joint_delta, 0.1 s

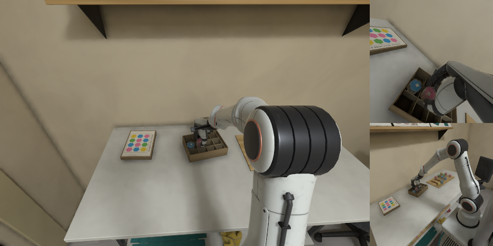R joints 2 17 108 26 21 -46, 695 33 72, 4 1 -100, 98 21 4, 38, tips 21 37 177, 34 95 178, 9 97 178, -14 60 81, -31 59 74. Torso joints 418. Base. Camera 29 152 699, 80 -4 -60, -5 -100 0

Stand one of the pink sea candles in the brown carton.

R501506505523489482485t500504499i500498500m500497499r500499501l501499501 B500500500
